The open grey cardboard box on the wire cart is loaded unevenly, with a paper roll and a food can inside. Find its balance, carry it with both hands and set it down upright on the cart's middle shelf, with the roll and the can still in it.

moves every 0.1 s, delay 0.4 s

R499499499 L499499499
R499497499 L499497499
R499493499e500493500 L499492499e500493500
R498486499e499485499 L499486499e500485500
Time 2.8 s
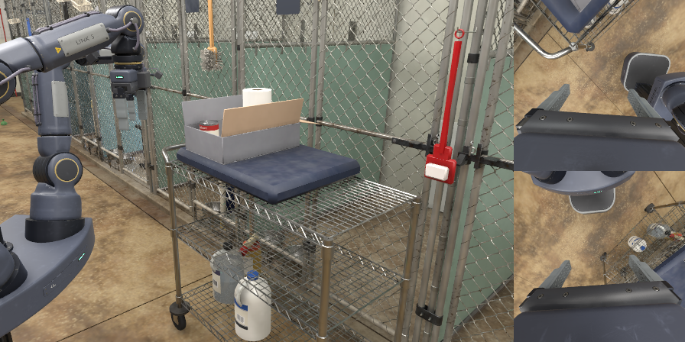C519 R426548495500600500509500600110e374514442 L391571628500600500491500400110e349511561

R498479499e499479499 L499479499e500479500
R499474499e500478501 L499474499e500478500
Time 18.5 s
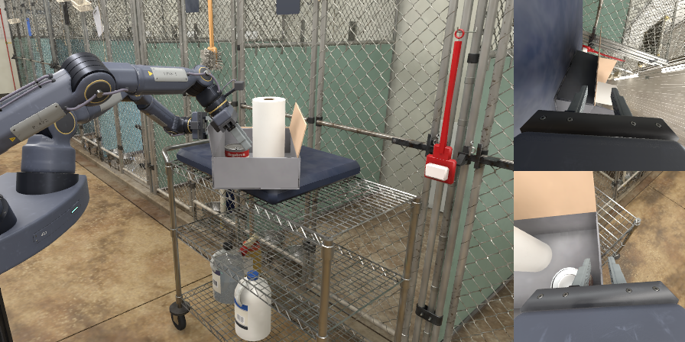C519 R496574535560580498498500400032e408519476 L468584648591492460500402521044e385542615

hold
R499499497
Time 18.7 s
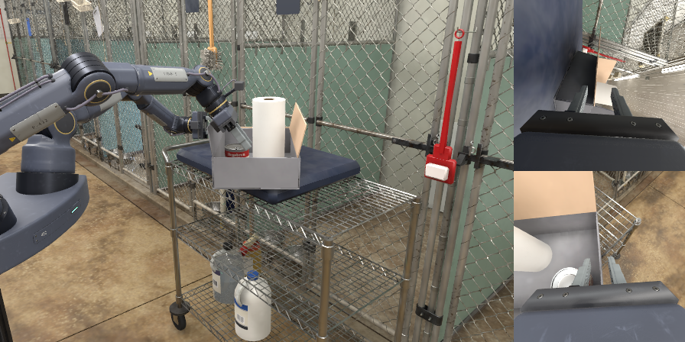C519 R496574535560580499498500400032e409519476 L468583649591492460501402521044e385541615

hold
hold
hold
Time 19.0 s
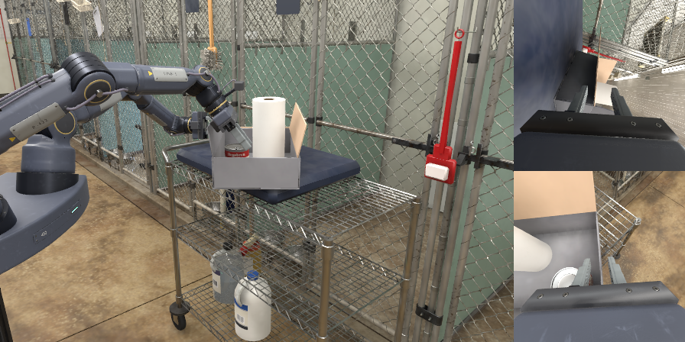C519 R495574535560580499498500400032e408519476 L468583648591492460501402521044e385541615

R501505499500500500497 L505500495501500500497
R504513498500500500495 L512501492
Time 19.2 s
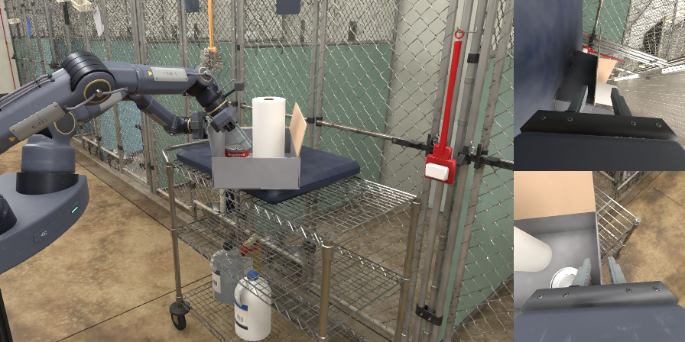C519 R495574534560580499498500400032e409519476 L468583648591492460501402521044e385541615

R506519497 L517501489
R507520497501499500500 L518500489
R508521498 L520498489500500500488
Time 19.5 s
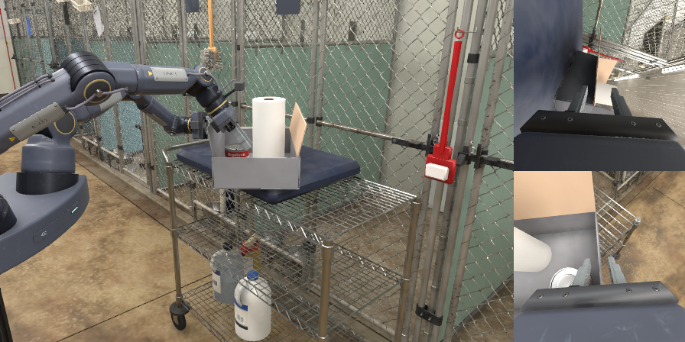C519 R496574534560580499498500400032e409519476 L468583648591492460501402521044e385541615

R509521499500500499495 L520497489500500500481
R508519499 L519497491
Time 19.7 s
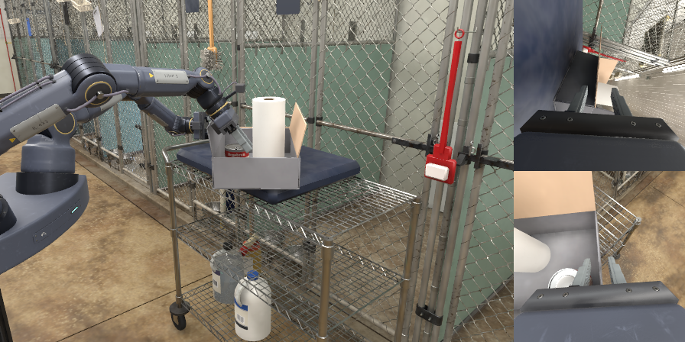C519 R496576534560580499498500400032e409521476 L470584647591492460501402520044e386541615

R506515499 L515497493
R504508499 L508497495
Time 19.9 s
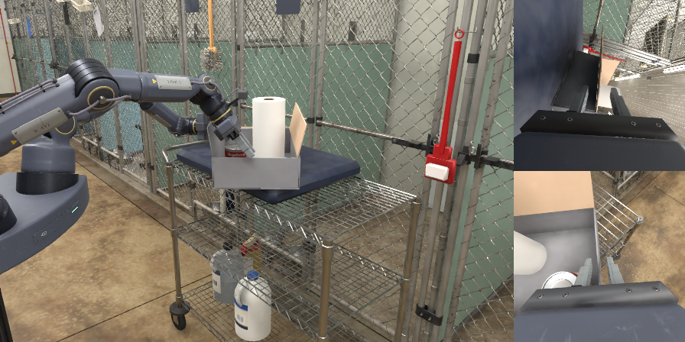C519 R498581534560580499498500400027e411523476 L474584645591492460501402520041e388541614

R501502499 L502498497
hold
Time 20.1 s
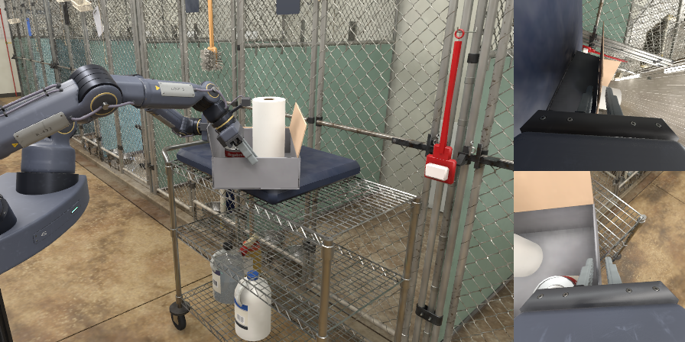C519 R501586534560580499498500400022e412527477 L479584642591492460501402520022e390542613

R498499498501500500478 L498499499501499500478
hold
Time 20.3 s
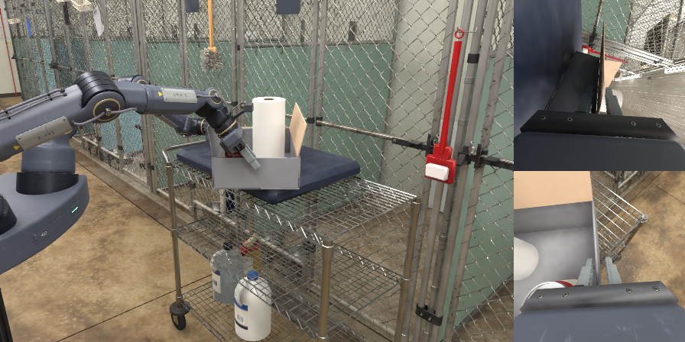C519 R502589534560580499498500400022e412530478 L483584641591492460501402520022e392542612

L499498499500500500500
hold
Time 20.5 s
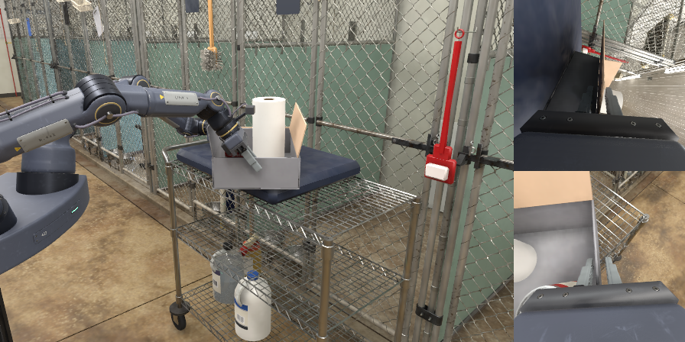C519 R503590534560580499498500400022e413531479 L484584641591493460501402520022e392542612

hold
hold
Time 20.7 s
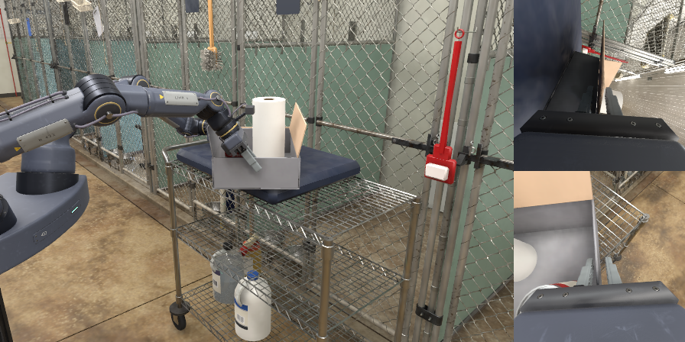C519 R503590534560580499498500400022e413531478 L484583641591493460501402520022e392542612

R498498498 L498498499
R499495498500500500500 L498494499
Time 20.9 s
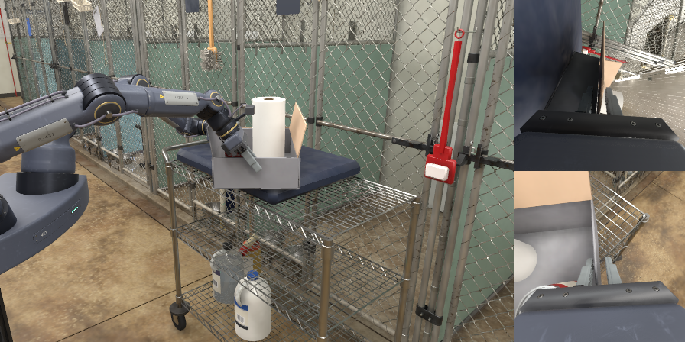C519 R503590533560580500498501400022e413531478 L483584641592493461501402520022e392542612

R498490499 L498491499
R498484499500500500500 L499486499500500500500
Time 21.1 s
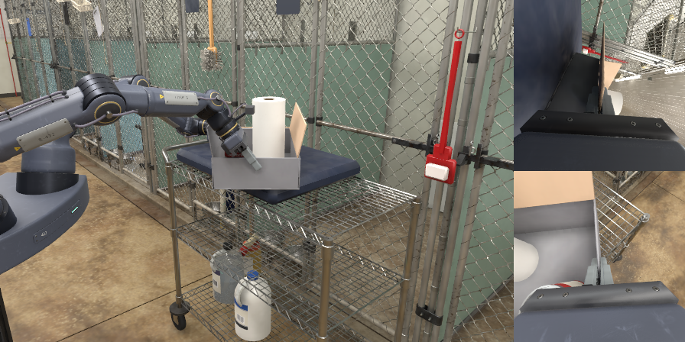C519 R503590534560580500498501400004e413531478 L484584641592492460501402520003e392542612

R499480499 L499485499
R498485499 L498489499
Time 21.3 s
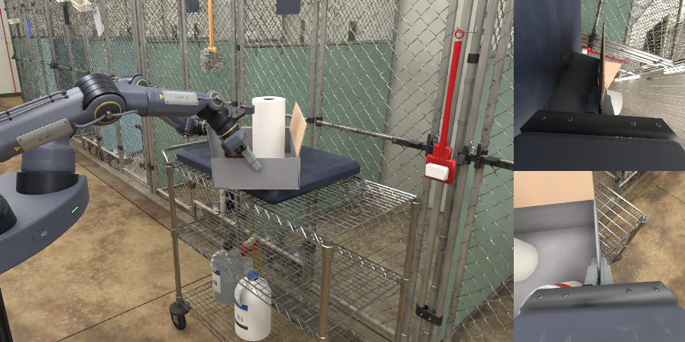C519 R503590534560580499498500400004e413531479 L484583641592492460500402521003e392542612

R498492499
hold
